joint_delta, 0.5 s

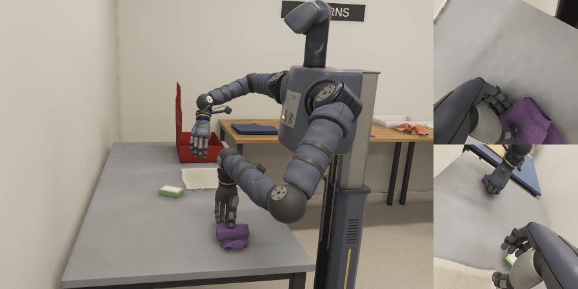R joints 51 87 -67 124 108 -50 -50, 366 -280 153, 0 0 -100, 26 97 0, 40, tips 15 19 124, 21 74 125, 4 75 126, -13 75 121, -28 76 110. L joints 40 34 -73 120 52 -90 -26, 329 102 22, 11 47 -87, 19 85 49, 26, tips 15 -25 125, 21 -66 125, 4 -66 125, -13 -67 122, -28 -70 110. Torso joints 733. Base. Camera 581 1211 586, -17 -95 -25, -99 17 3

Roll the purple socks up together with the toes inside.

R501499500499499499502501t500500500i500500500m500500500r500500500l500500500 L496514501497501512488477t500493500i500510500m500510500r500510500l500511500
